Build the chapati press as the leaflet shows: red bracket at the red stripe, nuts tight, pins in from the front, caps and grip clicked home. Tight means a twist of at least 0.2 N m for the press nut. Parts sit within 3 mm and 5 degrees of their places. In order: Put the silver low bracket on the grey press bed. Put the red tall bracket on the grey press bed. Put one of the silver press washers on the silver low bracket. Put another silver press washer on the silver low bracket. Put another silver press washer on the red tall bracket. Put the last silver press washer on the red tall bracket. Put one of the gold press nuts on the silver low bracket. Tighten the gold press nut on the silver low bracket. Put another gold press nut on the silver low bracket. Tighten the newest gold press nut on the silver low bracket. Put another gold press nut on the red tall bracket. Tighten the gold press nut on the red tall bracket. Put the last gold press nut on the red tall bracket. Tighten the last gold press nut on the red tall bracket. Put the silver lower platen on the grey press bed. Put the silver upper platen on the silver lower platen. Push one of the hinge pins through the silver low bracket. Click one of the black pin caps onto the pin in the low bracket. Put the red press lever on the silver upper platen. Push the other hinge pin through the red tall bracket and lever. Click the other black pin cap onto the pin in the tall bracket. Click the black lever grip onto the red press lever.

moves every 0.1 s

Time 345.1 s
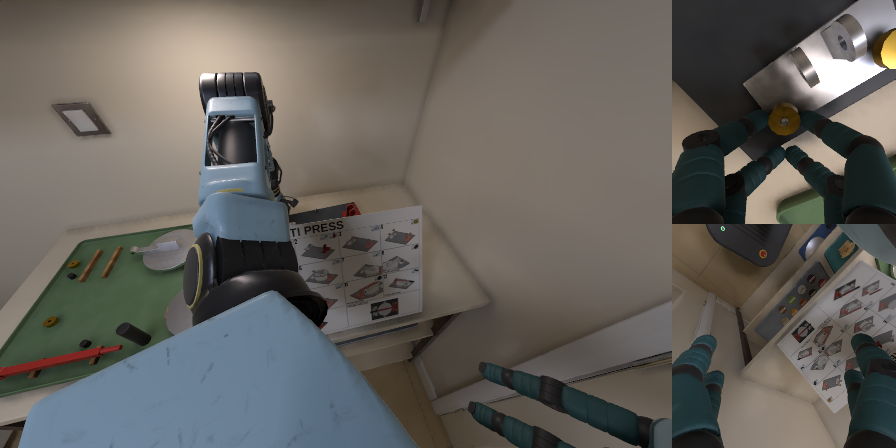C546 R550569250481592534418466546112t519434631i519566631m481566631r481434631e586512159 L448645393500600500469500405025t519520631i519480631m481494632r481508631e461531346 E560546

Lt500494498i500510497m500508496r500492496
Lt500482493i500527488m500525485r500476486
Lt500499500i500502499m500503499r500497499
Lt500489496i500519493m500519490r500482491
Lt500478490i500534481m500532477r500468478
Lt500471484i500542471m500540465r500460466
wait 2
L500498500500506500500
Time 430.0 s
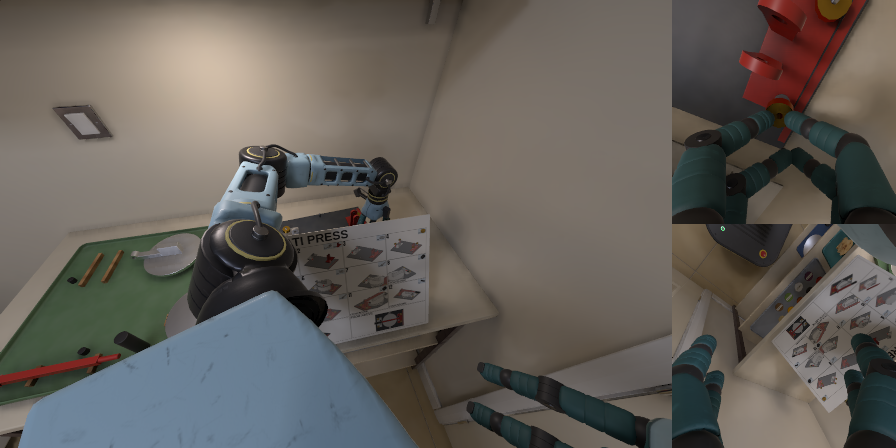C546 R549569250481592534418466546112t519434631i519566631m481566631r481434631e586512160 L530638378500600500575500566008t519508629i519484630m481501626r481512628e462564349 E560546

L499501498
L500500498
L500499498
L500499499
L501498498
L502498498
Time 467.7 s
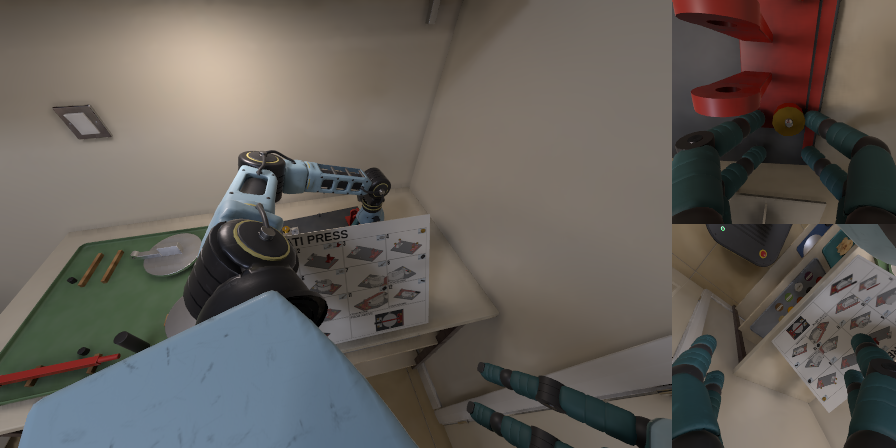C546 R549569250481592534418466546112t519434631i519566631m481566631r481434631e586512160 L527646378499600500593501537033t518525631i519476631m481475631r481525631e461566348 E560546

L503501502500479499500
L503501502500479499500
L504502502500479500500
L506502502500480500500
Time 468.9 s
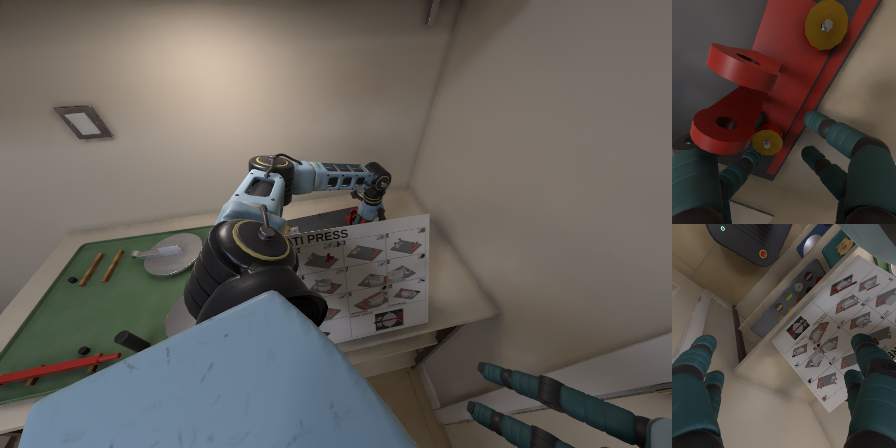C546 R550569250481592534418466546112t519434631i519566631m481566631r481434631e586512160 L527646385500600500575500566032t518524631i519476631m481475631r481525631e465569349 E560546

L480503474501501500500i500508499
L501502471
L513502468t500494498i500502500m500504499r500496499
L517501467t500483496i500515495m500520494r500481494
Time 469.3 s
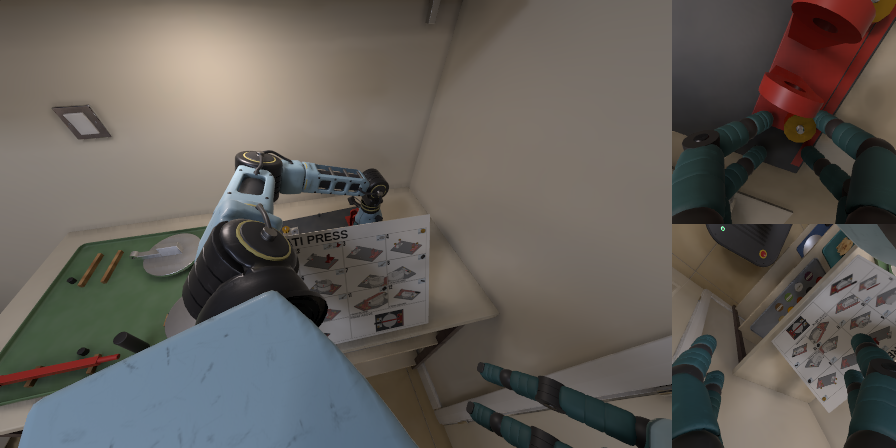C546 R549569250481592534418466546112t519434631i519566631m481566631r481434631e585512159 L527646376500600501575499566032t518532632i519484629m481477631r481523631e459566348 E560546

L526501486t500474491i500528485m500534484r500467484
L531501510t500469488i500531481m500535480r500465480
L517500524t500502502i500481506m500485505r500515505
L496499526r500519507
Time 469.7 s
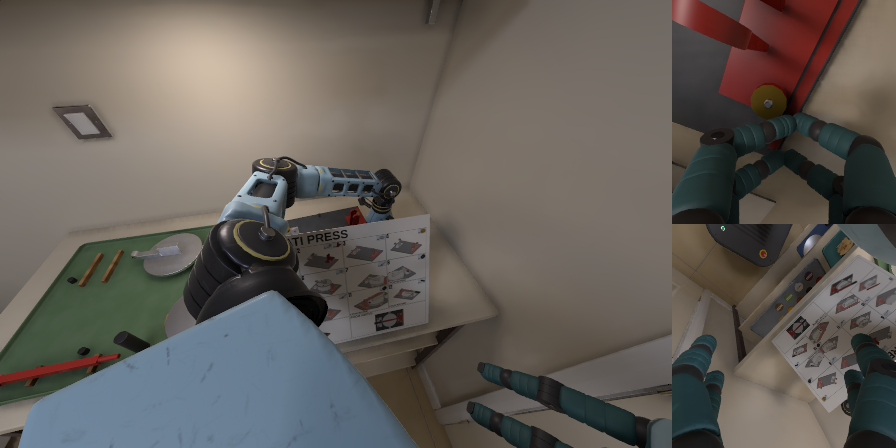C546 R549569250481592534418466546112t519434631i519566631m481566631r481434631e585512160 L535646378500600500575500566000t518516628i519500622m481491627r481509627e467570348 E560546

L482499528m500481506
L474501531t500505501i500473508
L462505515i500468509
L459506488i500464509
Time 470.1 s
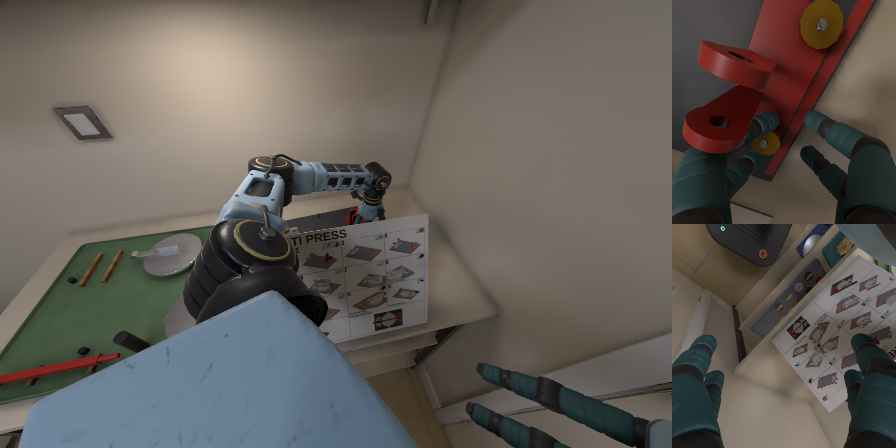C546 R549569250481592534418466546112t519434631i519566631m481566631r481434631e585512159 L527646385500600500575500566027t518525631i519481630m481479630r481524631e465569348 E560546

L477503473i500472505
L501502471i500480502
L514503468t501489499i500488502
L515501468499499500500t501486498i500507499
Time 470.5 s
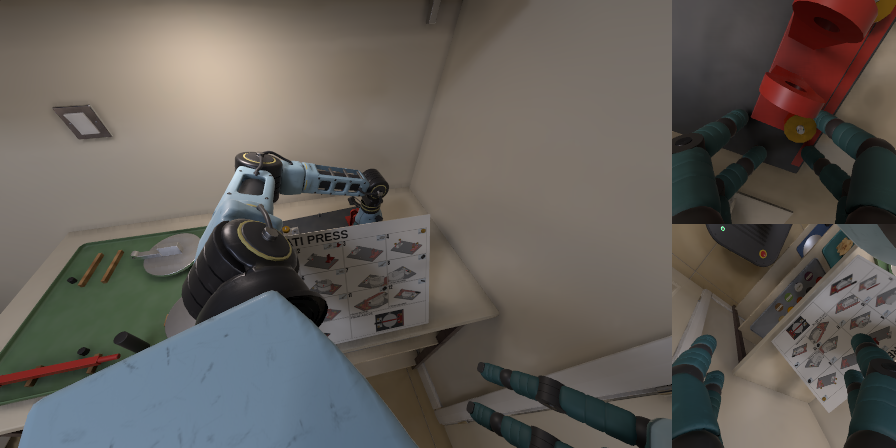C546 R549569250481592534418466546112t519434631i519566631m481566631r481434631e585512159 L527646376500600501575499566055t519532632i519461633m481476631r481524631e459566348 E560546

L510502489499493500500t500488498i500513499
L505501514499486500500t500486498i500513499
L502500524499480500500t500487498i500509499
L499500520500477500500i500504499e512502502
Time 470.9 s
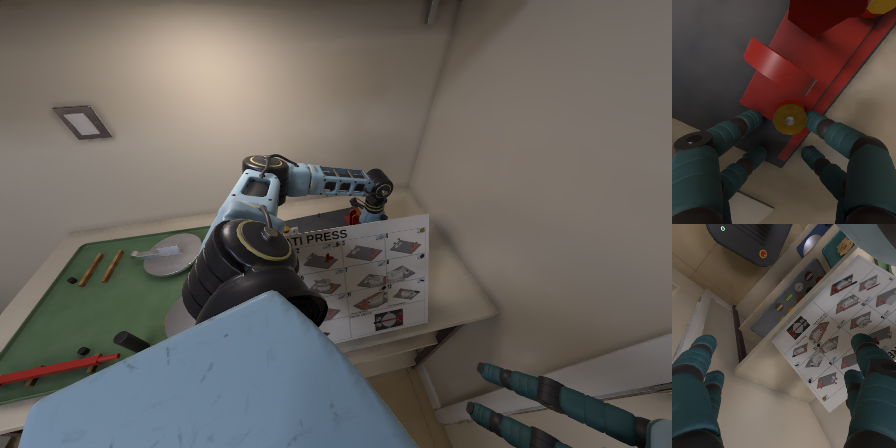C546 R549569250481592534418466546112t519434631i519566631m481566631r481434631e585512160 L529647379500600500564500576033t518521631i519473632m481476631r481524631e462568348 E560546

L499500510500477500500
L499501506500477500500i500504499
L499501505500477501500t501497499i500505499
L498501503500478501500t501498499
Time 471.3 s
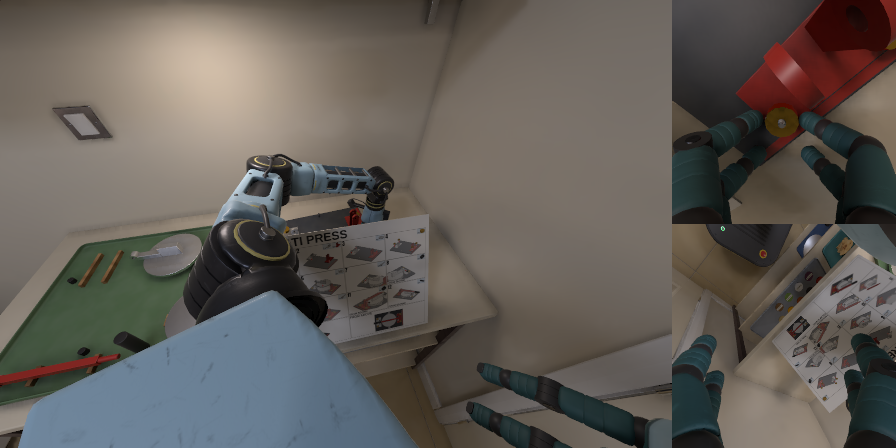C546 R549570250481592534418466546112t519434631i519566631m481566631r481434631e585512160 L530647381500600500543500590030t518521631i519475631m481476631r481524631e464569348 E560546

L497501502501484501500i500504500
Lt502499500
hold
Lt502499500
Lt503499500i500501500
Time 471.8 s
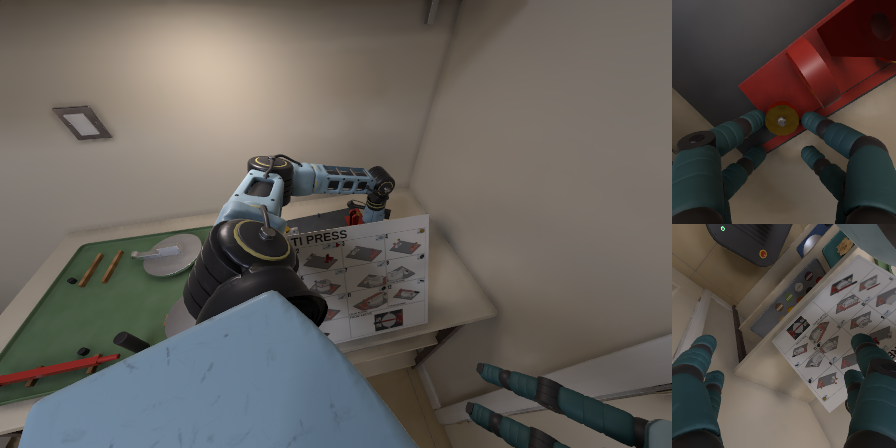C546 R549570250481592534418466546112t519434631i519566631m481566631r481434631e585512160 L531647381500600501533499594030t518524631i519477631m481476631r481524631e464569348 E560546

hold
L494500500499498500500i500500501
L493498500499497501500i500499500
L492497500t502498499
hold
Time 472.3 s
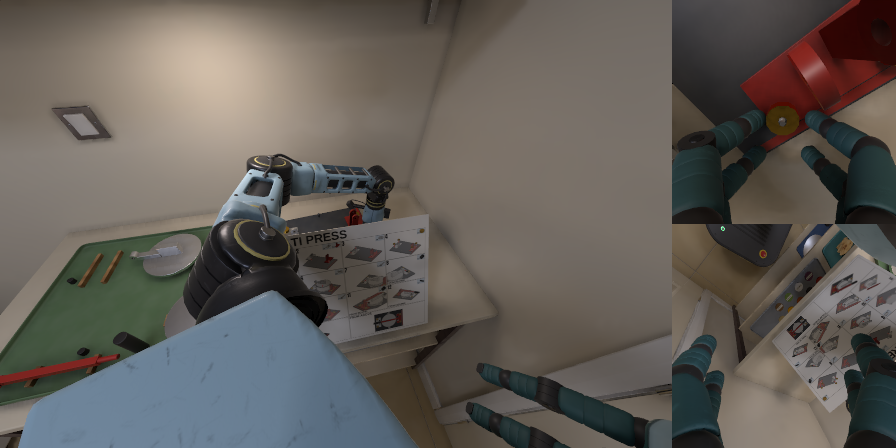C546 R549570250481592534418466546112t519434631i519566631m481566631r481434631e585512159 L530646381501600500532500595034t518526632i519477631m481476631r481524631e463569348 E560546

Li500499500
Lt502495498
Lt502494498
Lt502493498
Lt501497499i500505500m500505500r500494500
Lt500499500
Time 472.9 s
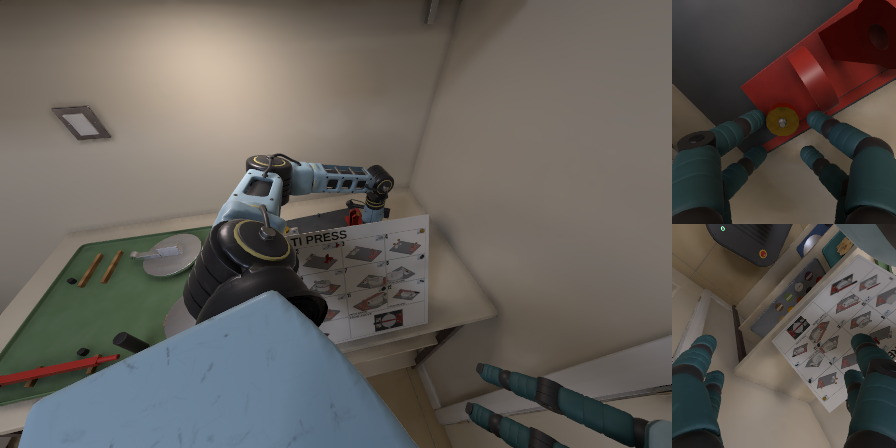C546 R549570250481592534418466546112t519434631i519566631m481566631r481434631e585512159 L530646381501600499532500595034t518528631i519478631m481477631r481522631e463568348 E560546

Li500505500r500494500
Lt501499500i500502500m500505500r500494500
L496499500i500500499r500494500
Lm500505500r500494499
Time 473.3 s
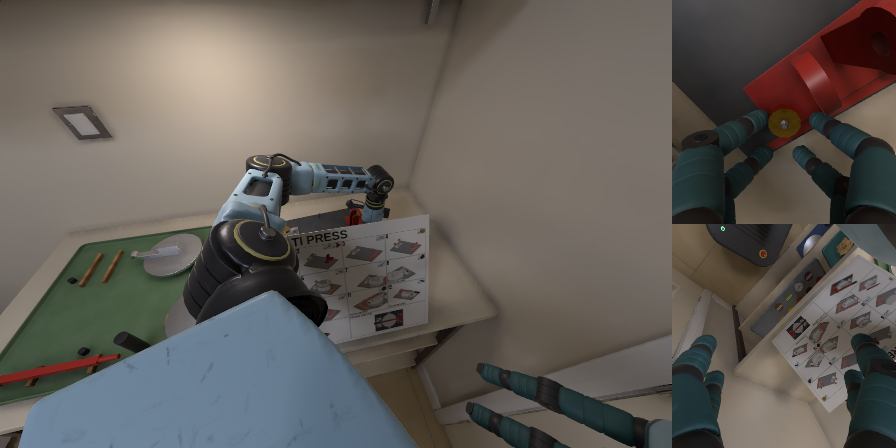C546 R549570250481592534418466546112t519434631i519566631m481566631r481434631e585512160 L530646381500600499531500595034t517530632i519479631m481483631r481515631e464568348 E560546

Lt501499499m500505500r500494499
Lm500505500r500495500
Li500499500m500505500r500496500
Lt501499499m500505500r500496500
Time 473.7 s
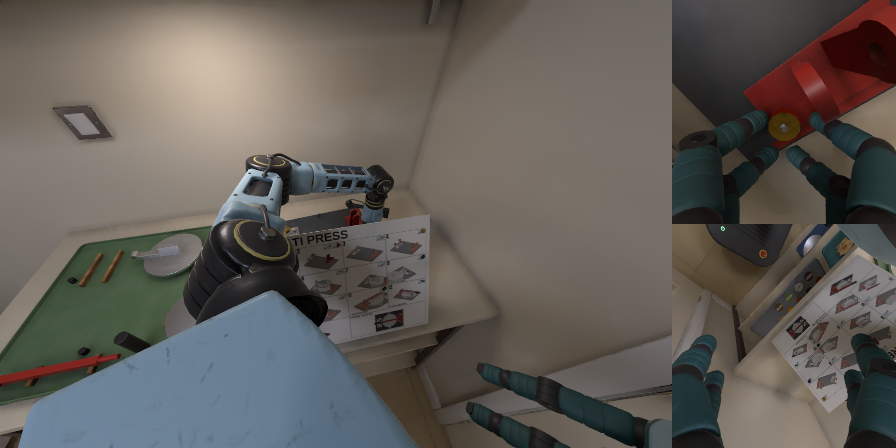C546 R549570250481592534418466546112t519434631i519566631m481566631r481434631e585512159 L529646381500600500531501595034t518529631i519479631m481488631r481510631e464568348 E560546

Lt501501500m500505500r500495500
Lm500505500
Lm500505500r500496500
Lt500499500m500501500r500499500
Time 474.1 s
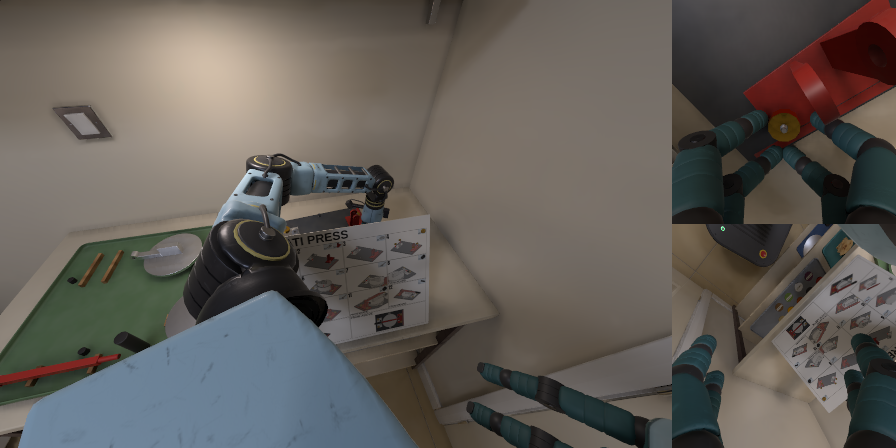C546 R549570250481592534418466546112t519434631i519566631m481566631r481434631e585512159 L529646381499600500531501595036t519530631i519478631m481492631r481506631e464568348 E560546

Lt500487497i500518494m500517491r500483491
Lt500475492i500534484m500531478r500468478
Lt500469487i500542473m500540466r500460465
Lt500478489m500538467r500462466
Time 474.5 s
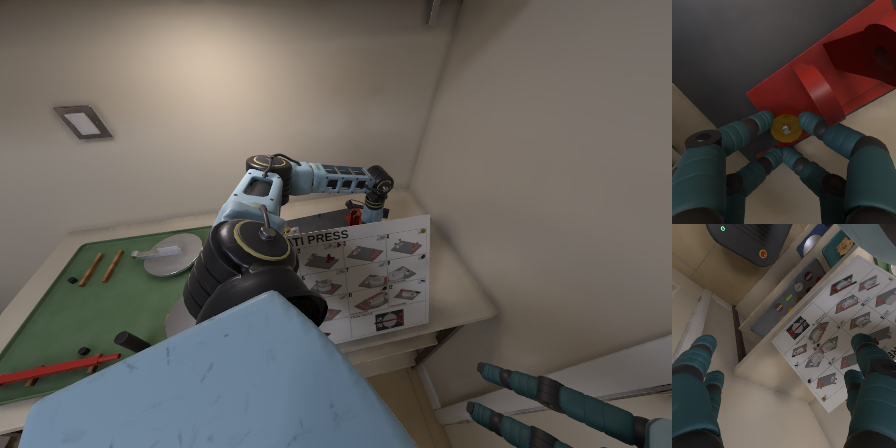C546 R549570250481592534418466546112t519434631i519566631m481566631r481434631e586512160 L529646381499600499531501595018t519518628i519485629m481495630r481504630e464568348 E560546

Lt500476489i500540473m500540466r500460465
hold
Lt500478490
Li500536474
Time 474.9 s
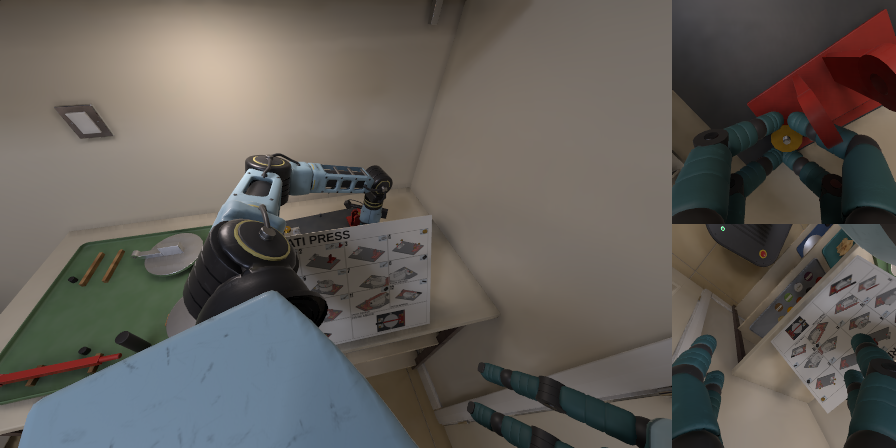C546 R550569250481592534418466546112t519434631i519566631m481566631r481434631e587512159 L529646381499600499530501595002t520510626i519492628m481495630r481504630e465568348 E560546

Lt499484492i500533475m500542465r500458464
hold
hold
L509497498500506499500
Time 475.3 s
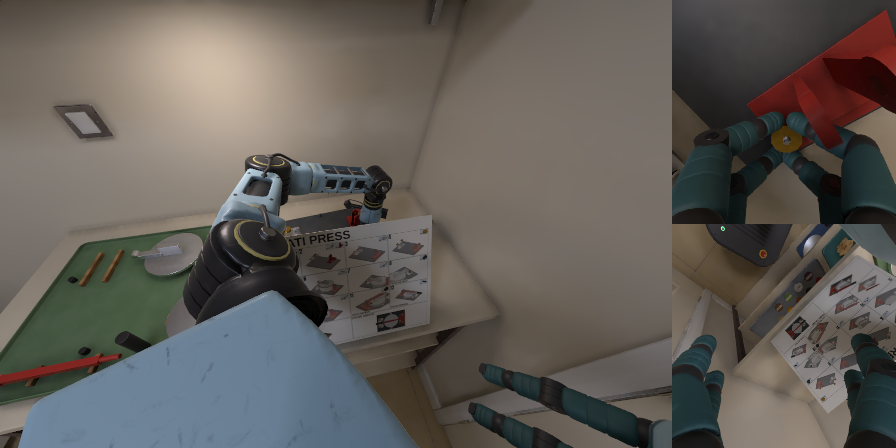C546 R550569250481592534418466546112t519434631i519566631m481566631r481434631e587512159 L528646381499600499530501595001t520510626i519493628m481495631r481504631e465568348 E560546

L509497497500512499500
L509497497500517499500
L509497497500519499500t499485492i500533475m500543463r500457462
L510497495500519499500t499487493i500528479
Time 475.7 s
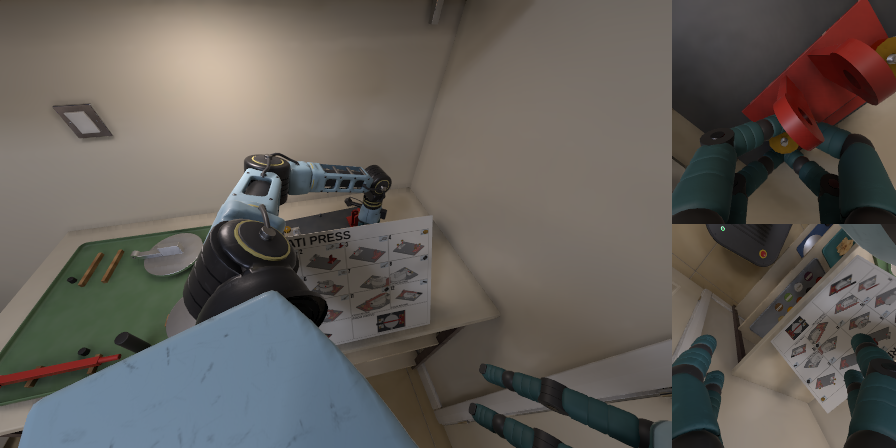C546 R550569250481592534418466546112t519434631i519566631m481566631r481434631e587512158 L528646381500600499546501589000t519505624i519498625m481495631r481505632e465568348 E560546

L510498495501519500500r500456461
L510498495501519500500m500543462
L510498495501519500500i500528478
L510498495500516500500
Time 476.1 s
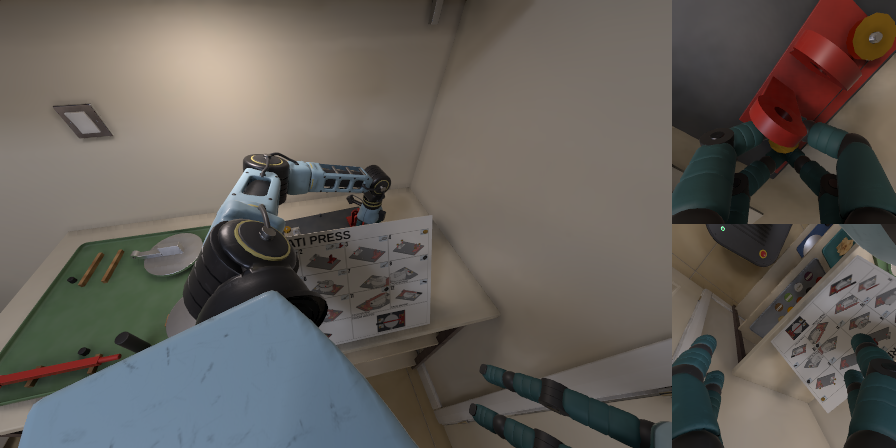C546 R550569250481592534418466546112t519434631i519566631m481566631r481434631e587512158 L528646381500600500562500578000t519503624i519496627m481497632r481506633e464568348 E560546

L510498495500513501500
L510499495500510501500t499492495i500531475r500454459
L510499495500509500500
L509499494500508500500
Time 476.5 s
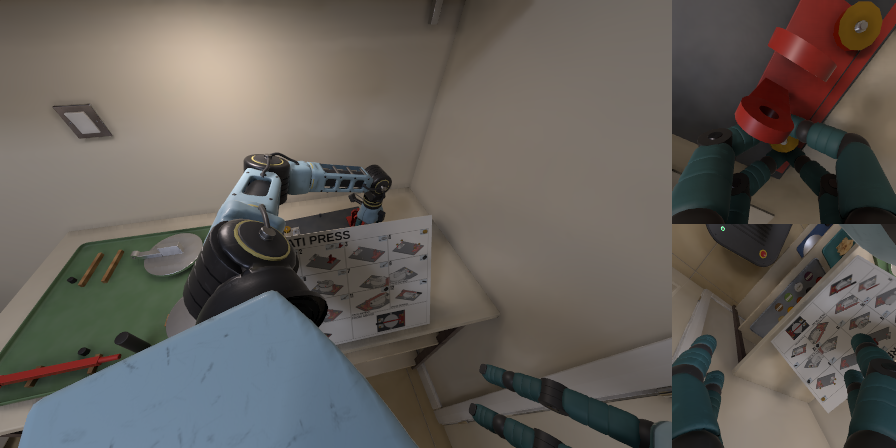C546 R550569250481592534418466546112t519434631i519566631m481566631r481434631e587512159 L528646382499600500570501572000t519501622i519494628m481497631r481507633e465568348 E560546

L509499494500508499500
L509499494500508500500
L509500494499508500500m500540463r500453458
L509500494499508500500t499494497
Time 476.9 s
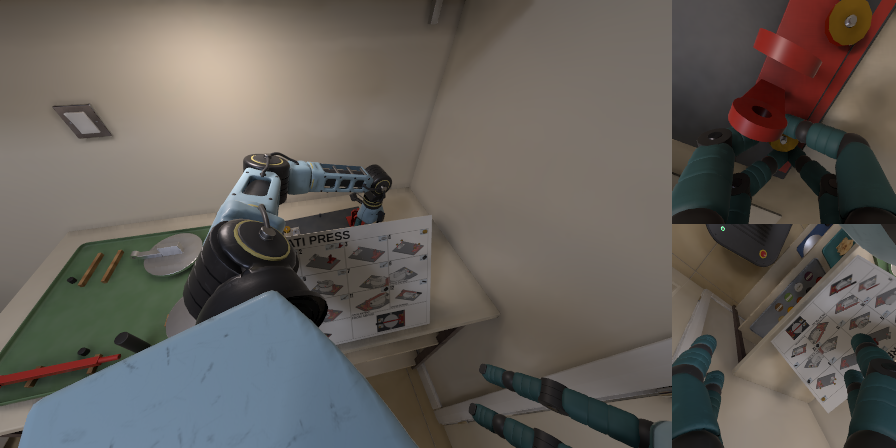C546 R550569250481592534418466546112t519434631i519566631m481566631r481434631e587512159 L528646382499600500575501567000t519501622i519493629m481499631r481508634e464568348 E560546

L509500494499508499500
L509500494499508499500
L509500494499509499500i500534473
L509501494499512499500
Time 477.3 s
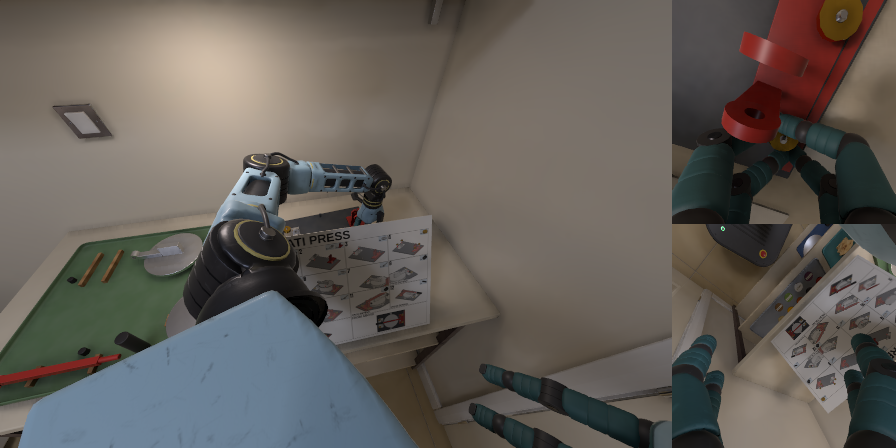C546 R550569250481592534418466546112t519434631i519566631m481566631r481434631e587512159 L528646382499600500579501561000t519500622i519492629m481500630r481508634e464568348 E560546

L509501494500516499500
L508501494500518499500m500538464
L508501495499520500500m500537465
L508501494499520500500m500537466
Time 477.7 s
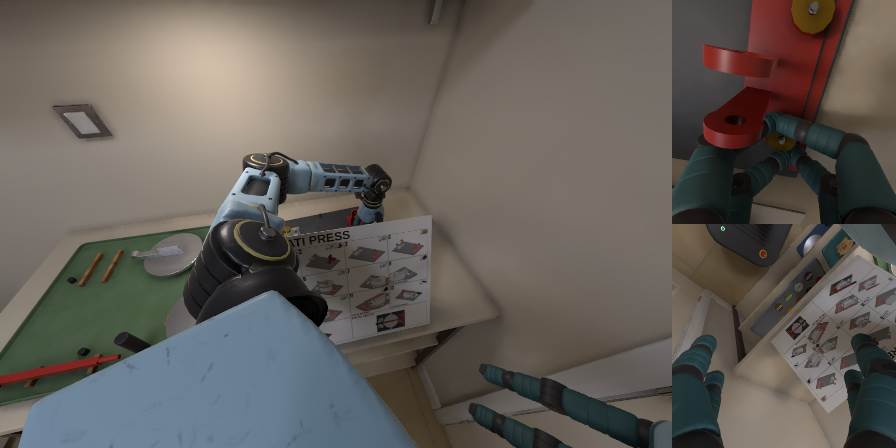C546 R550570250481592534418466546112t519434631i519566631m481566631r481434631e587512159 L528645382499600501589501545000t519500622i519493629m481501630r481509634e464567348 E560546

L507501493499520500500
L506501493499519499500t500511510i500500503m500495502r500492497
L505502493499519499500i500498504
L504502493499519499500
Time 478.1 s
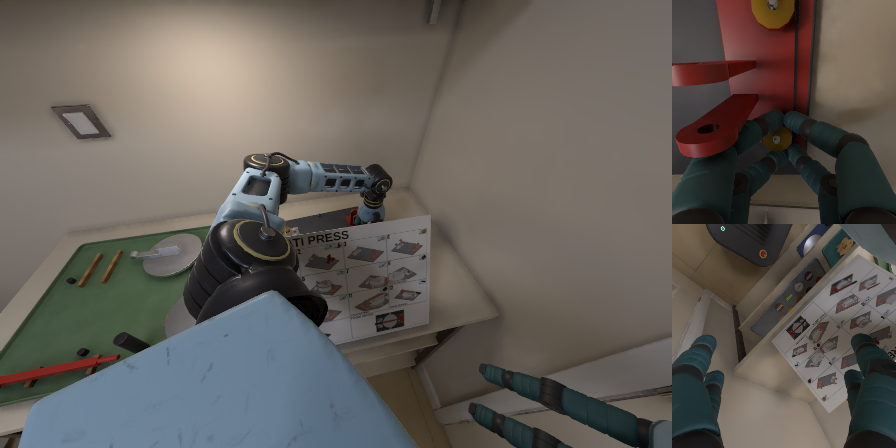C546 R550570250481592534418466546112t519434631i519566631m481566631r481434631e586512158 L528646382499600501597501525002t519509630i519491632m481496631r481509634e464568348 E560546

L503501493499519500500t500500502i500503500
L502500493499519500500t500496500
L502501494499518500500t500495500
Lt500497499i500510496m500506497r500491495
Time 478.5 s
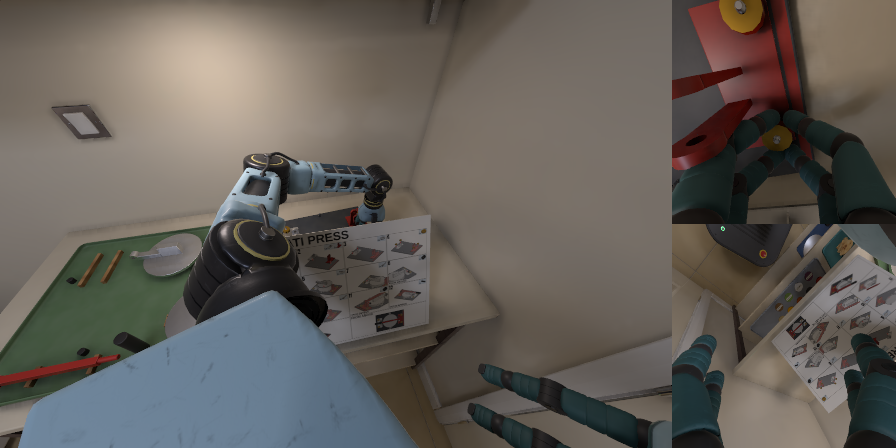C546 R550570250481592534418466546112t519434631i519566631m481566631r481434631e586512159 L528646382499600501600501505002t519506631i519488633m481494632r481507634e464568348 E560546

L502501495499507499500t500487493i500528485m500524486r500474483
Lt500477485i500542470m500539470r500458467
Lt500475482i500547462m500543463r500454460
Lt499480485i500545462m500542463
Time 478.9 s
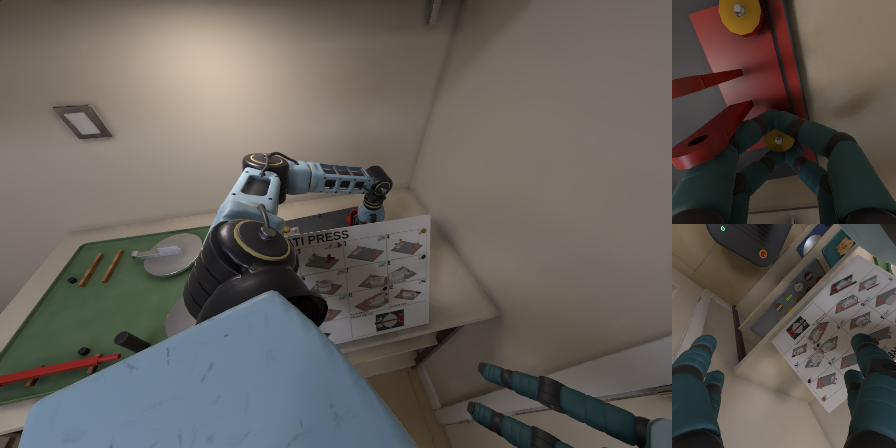C546 R550570250481592534418466546112t519434631i519566631m481566631r481434631e586512159 L528646382498600504600502504000t520497626i519491632m481496631r481505633e463567348 E560546

L500499499500500500500t499484488
hold
hold
hold
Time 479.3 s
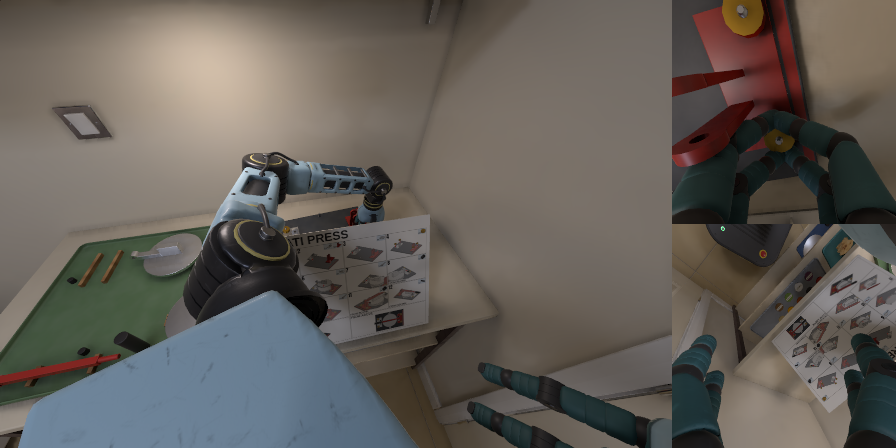C546 R550570250481592534418466546112t519434631i519566631m481566631r481434631e586512160 L527646382498600505600502505000t520498626i519491632m481496631r481505633e462567348 E560546

hold
L501495498
L501490498
L501486498
L501483497499500499500
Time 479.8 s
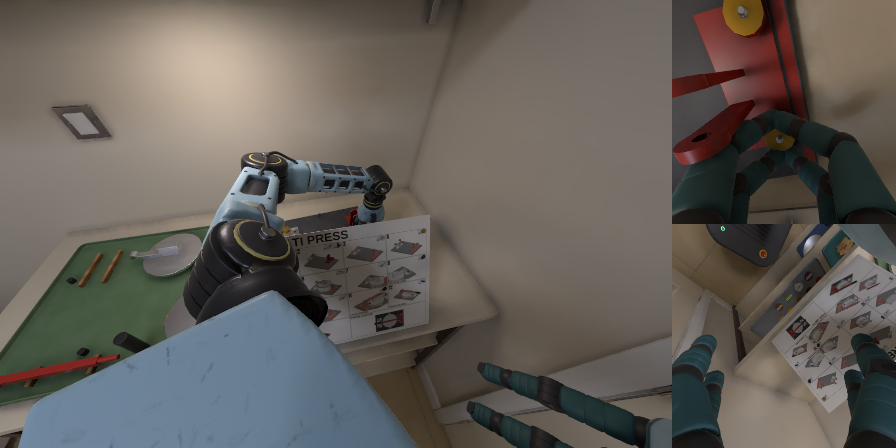C546 R549569250481592534418466546112t519434631i519566631m481566631r481434631e586512159 L527645381498600504600502505000t520498625i519491633m481496631r481505633e462567348 E560546

L501483494498494499500
L501486491497488498500
L500494488496483498500t499483488m500540464r500458461
L500498488496482498500i500543463
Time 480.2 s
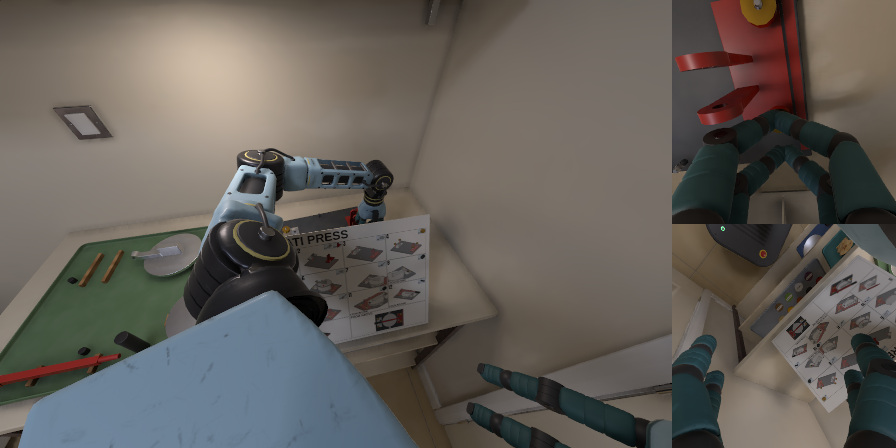C546 R549570250481592534418466546112t519434631i519566631m481566631r481434631e586512160 L528640380499600502599500516000t519498626i519492632m481496631r481505633e461565349 E560546

L500499491497486498500
hold
hold
Lt499488492i500538471m500534472r500464470
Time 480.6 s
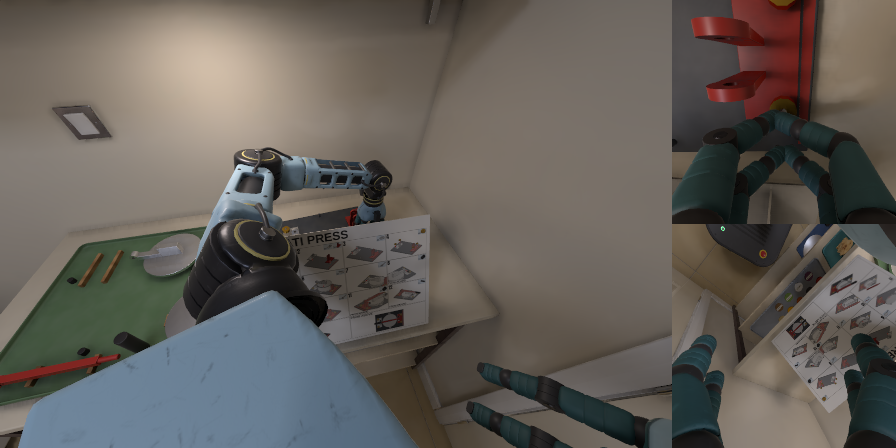C546 R549570250481592534418466546112t519434631i519566631m481566631r481434631e586512159 L528640378501600499596499528000t519498626i519492632m481496631r481505633e459565348 E560546

Lt499493496i500530480m500527481r500472479
Lt499499499i500521488m500518488r500480487
L500499499500496500500t500502500i500517490m500513490r500484489
L501499500500488500500t500512502i500503496m500499496r500498495
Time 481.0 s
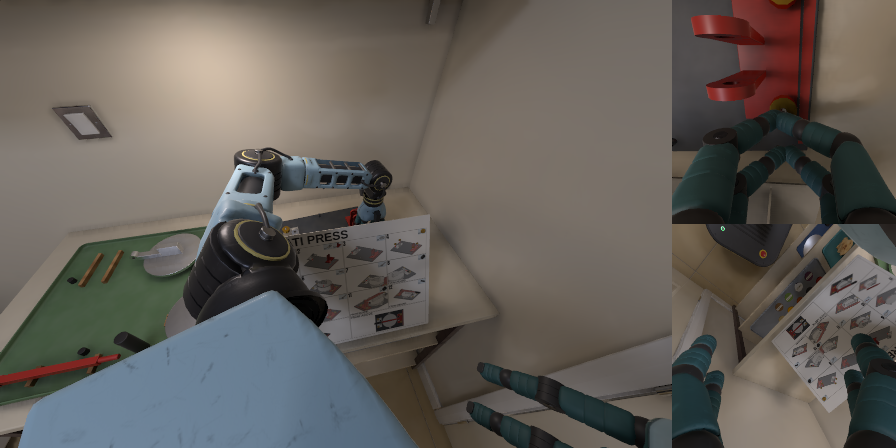C546 R549570250481592534418466546112t519434631i519566631m481566631r481434631e586512159 L528640378501600499596499528000t519501626i519492632m481496630r481506632e459565348 E560546

L502499501500482500500t500523504i500486500m500482500r500516499
L502499501500478500500t500526504i500479500m500476501r500522500
L502499501500476500500t500518502i500481501m500480502r500519501
L502499501500476500500t500507501
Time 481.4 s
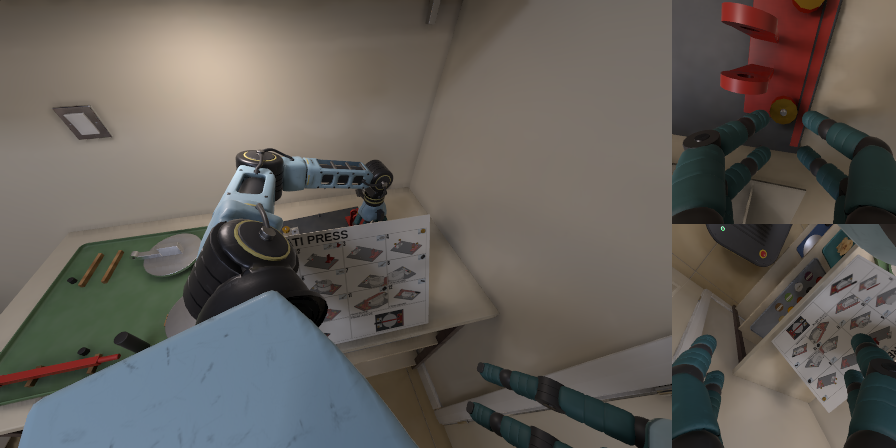C546 R549570250481592534418466546112t519434631i519566631m481566631r481434631e586512160 L528640378501600499587500549033t519525630i519477632m481477631r481523631e460566348 E560546

L502499501500476501500i500497500m500497500r500503500
L502499501500476501500t500499501
L503498501500476500500i500501500r500499500
L503499502501476500500t500499500m500501500
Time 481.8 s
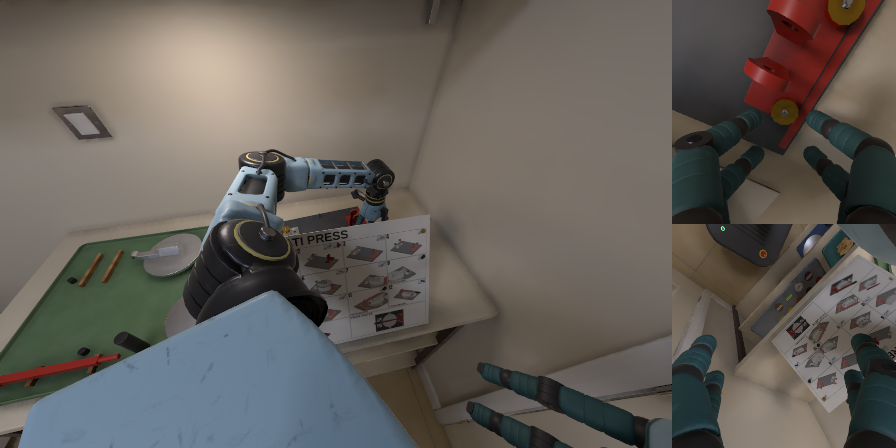C546 R549570250481592534418466546112t519434631i519566631m481566631r481434631e586512160 L529640379501600499570500572037t519526631i519474632m481474631r481526631e462566348 E560546

L502499502501477500500t500499500r500499500
L502499502500477500500r500499500
L502499501500476500500
L502499501500476500500t500499500i500502499m500501500r500499500
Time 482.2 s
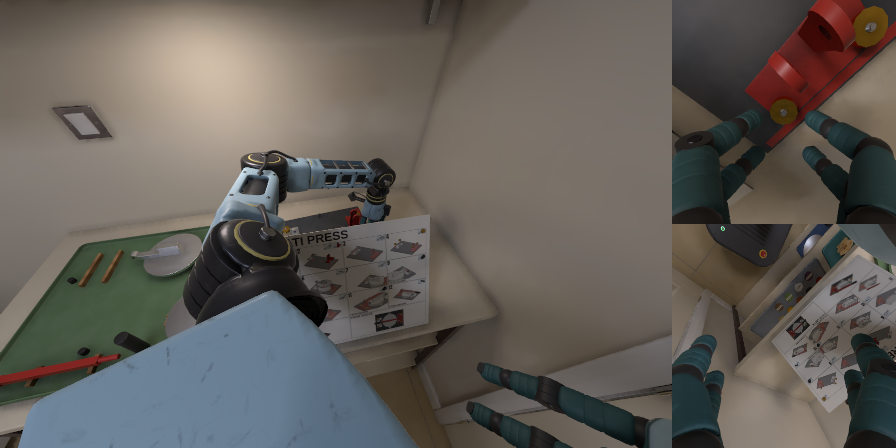C546 R549570250481592534418466546112t519434631i519566631m481566631r481434631e586512160 L530640380501600499548500588035t519525631i519474632m481474631r481526631e462567348 E560546

L502499501500480501500r500499500
hold
L501499499500495500500
hold
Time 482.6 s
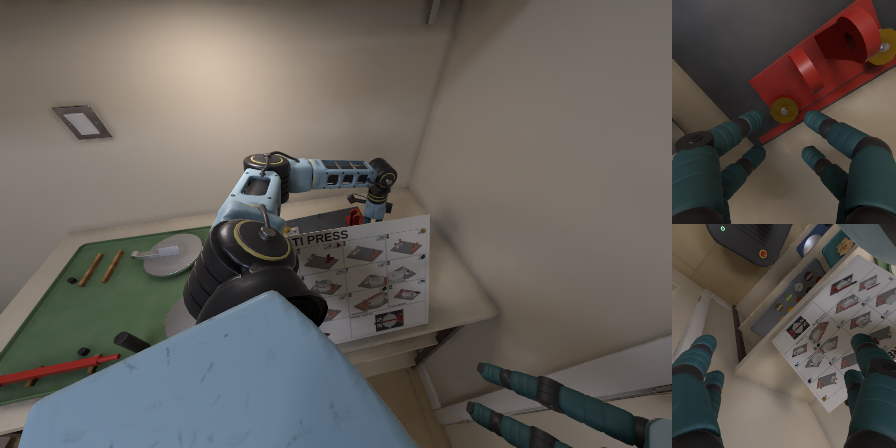C546 R549570250481592534418466546112t519434631i519566631m481566631r481434631e586512159 L531640381500600499531501595033t519525631i519476631m481475631r481525631e464568348 E560546

hold
hold
L498504499501500500500
L498510499501500501500
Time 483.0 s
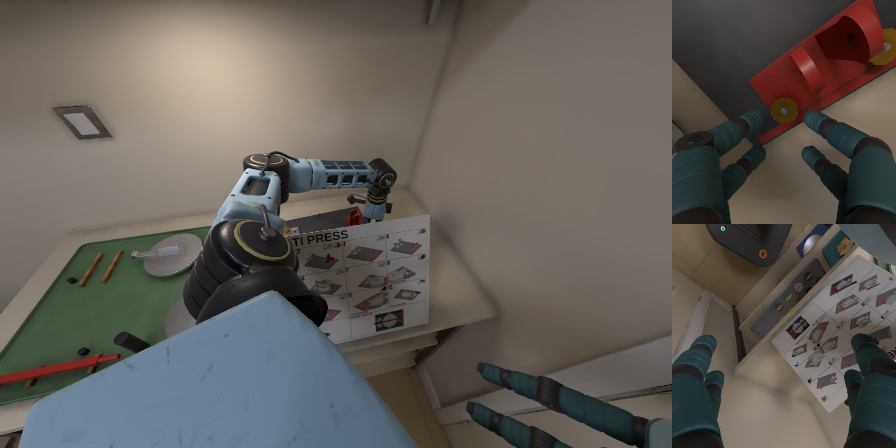C546 R549570250481592534418466546112t519434631i519566631m481566631r481434631e586512160 L531641381500600500531500595033t519525631i519476631m481475631r481525631e463568348 E560546

L498514499
L499513499
L500508499
hold
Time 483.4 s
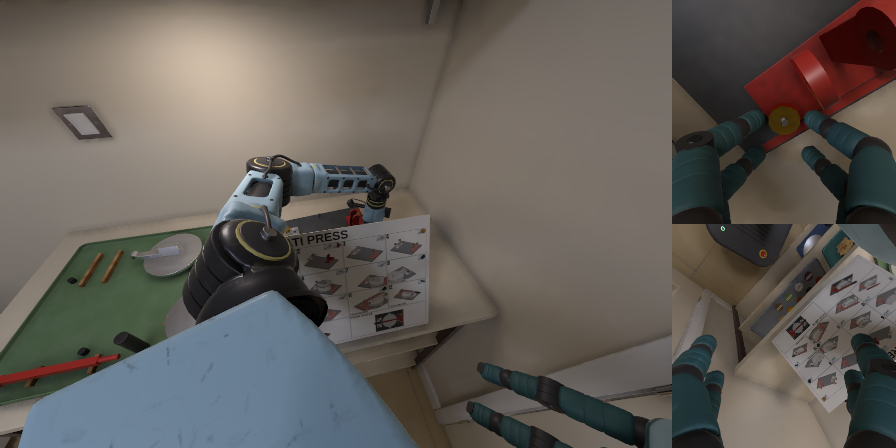C546 R549570250481592534418466546112t519434631i519566631m481566631r481434631e586512159 L530645381500600500531500595033t519525631i519476631m481475631r481525631e464569348 E560546

hold
hold
Lt500496500i500504500m500504500r500495500
hold
Li500504500
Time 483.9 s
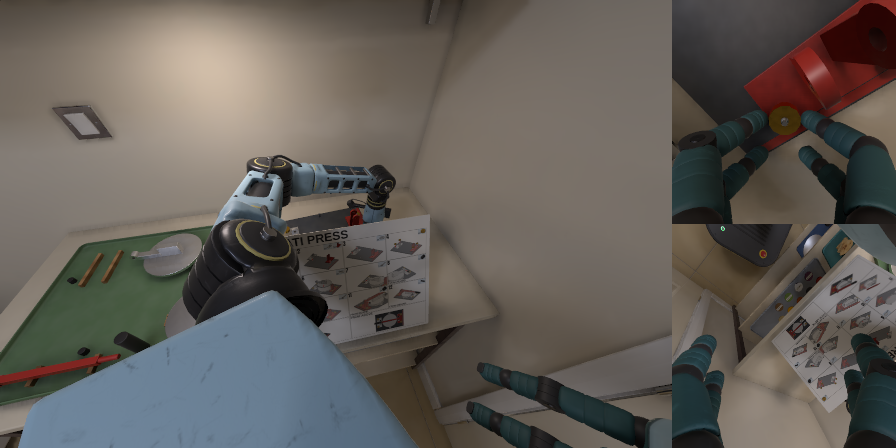C546 R549570250481592534418466546112t519434631i519566631m481566631r481434631e586512159 L530645381500600500531500595026t519521631i519479631m481478631r481521631e464569348 E560546

Lt500496500i500504500m500504500r500495500
Li500504500m500504500r500495500
Lt500496500i500504500
Lt500502500i500499500m500504500r500495500
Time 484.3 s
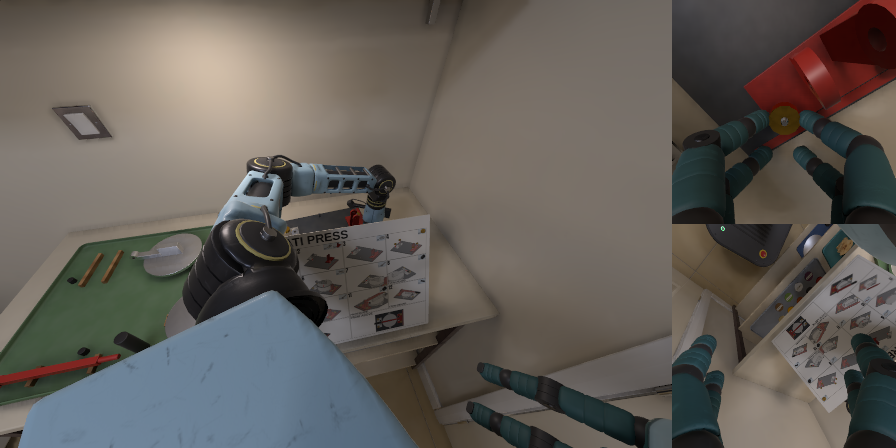C546 R549570250481592534418466546112t519434631i519566631m481566631r481434631e586512160 L530645381500600500531500595023t519519631i519481631m481482631r481516631e464569348 E560546

Lm500504500r500495500
hold
Lm500504500r500495500
Lm500504500r500495500
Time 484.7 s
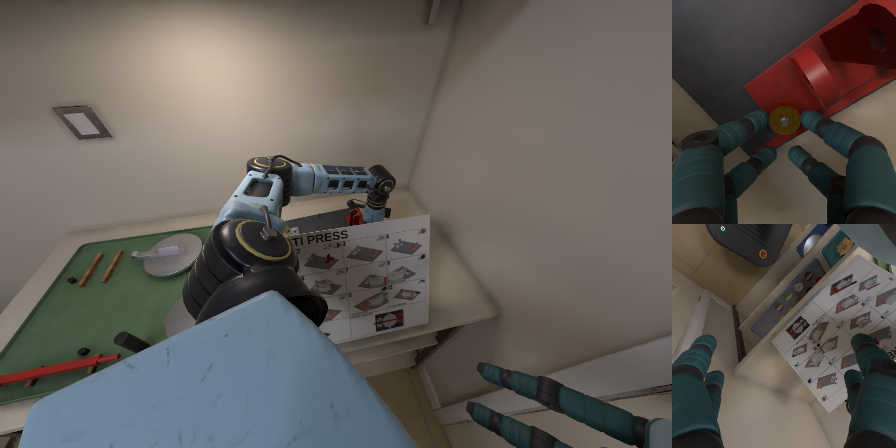C546 R549570250481592534418466546112t519434631i519566631m481566631r481434631e586512160 L530645381500600500531500595026t519522631i519480631m481486631r481511631e464569348 E560546

hold
Lm500504500r500495500
Lm500504500r500495500
hold
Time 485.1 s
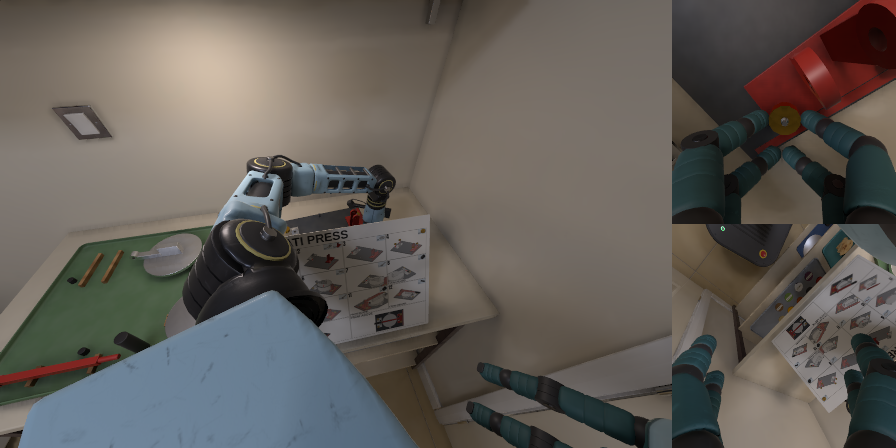C546 R549570250481592534418466546112t519434631i519566631m481566631r481434631e586512160 L530645381500600500531500595026t519522631i519480631m481490631r481506631e464569348 E560546

Lm500504500
Lm500504500
Lm500504500
Lt500496499i500507498m500507497r500492496
Lt500483494i500525489m500523486r500475485
Lt500496501i500501501m500504500r500499500
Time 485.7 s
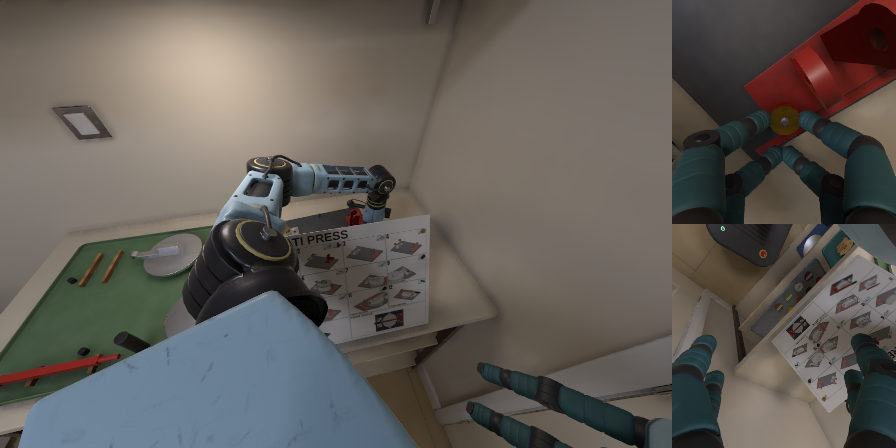C546 R549570250481592534418466546112t519434631i519566631m481566631r481434631e586512160 L531645381500600500531500595021t519519631i519481631m481493631r481505631e464569348 E560546

Lt500494498i500511496m500512494r500488494
Lt500483493i500527487m500528483r500473482
Lt500473485i500541473m500539467r500460466
Lt500473485i500541472m500539466r500460465
Lt499473485i500542471m500540465r500460464
Lm500540466r500460465
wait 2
L499499498501506500500
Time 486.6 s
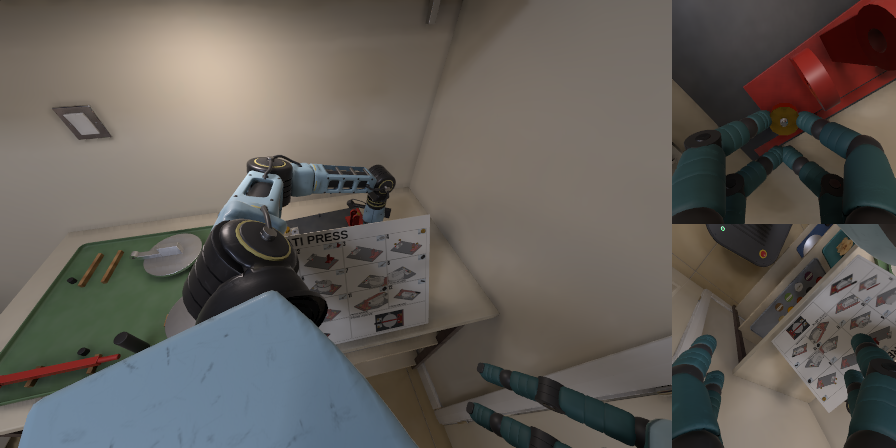C546 R549570250481592534418466546112t519434631i519566631m481566631r481434631e586512159 L530645381500600500531500595018t518517630i519483630m481495630r481504631e464569348 E560546

L499499497501512500500
L499499496501517500500
L498499496500518500500
L498499496500519500500
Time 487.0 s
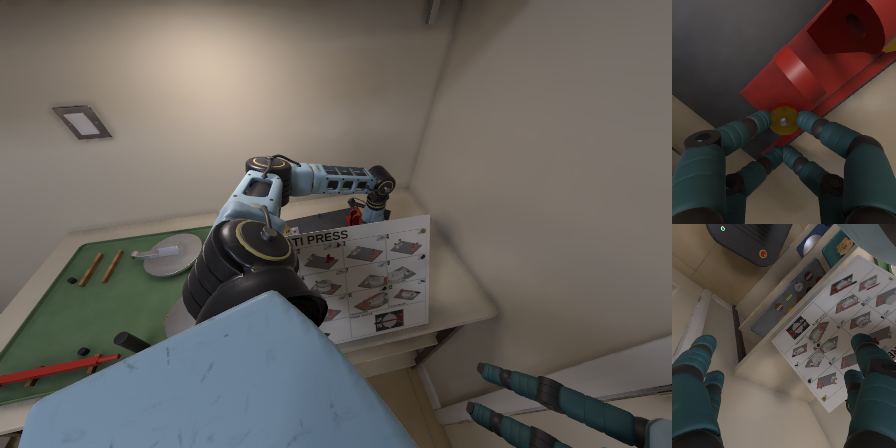C546 R549570250481592534418466546112t519434631i519566631m481566631r481434631e586512159 L530645380500600500547500588019t519517630i519483630m481495630r481504631e464569348 E560546

L498499496500518500500
L498499496500515500500
L499499497500511500500
L499499497500509500500
